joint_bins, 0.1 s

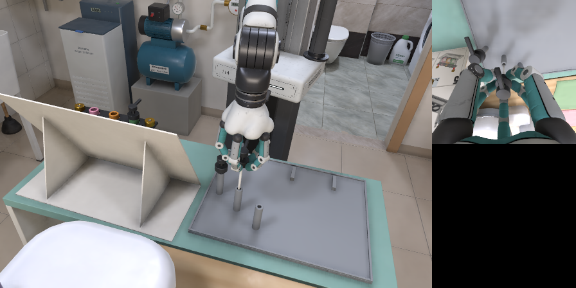R joints -23 28 90 0 61 -17, 593 225 161, 1 0 -100, 77 64 0, 23, tips 0 -21 144, 18 -6 146, 11 15 145, -11 15 145, -19 -6 145. Torso joints 693. Base. Camera 1134 447 634, -71 -38 -60, -50 86 5

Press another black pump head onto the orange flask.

128 127 127 128 130 128 14 128 128 128 128 128 128 128 128 128 128 128 128 128 128 128 128 128 128 128
